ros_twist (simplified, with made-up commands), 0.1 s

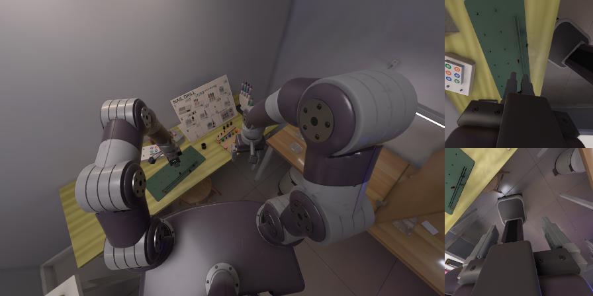R 316 -150 1115, 0 0 -100, 0 -100 0, 94. L 430 177 920, -1 1 -100, -94 -34 0, 13. Base. Camera 11 -10 1676, 54 -8 -84, -14 -99 0

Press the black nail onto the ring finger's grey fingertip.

right_twist: {linear: {x: 0.000, y: 0.000, z: 0.000}, angular: {x: 0.00, y: 0.00, z: 0.00}}
right_gripper: {position: 0.094}
left_twist: {linear: {x: 0.003, y: -0.123, z: -0.128}, angular: {x: 0.00, y: -0.06, z: -0.05}}
left_gripper: {position: 0.013}
cmd_vel: {linear: {x: 0.000, y: 0.000}, angular: {z: 0.00}}
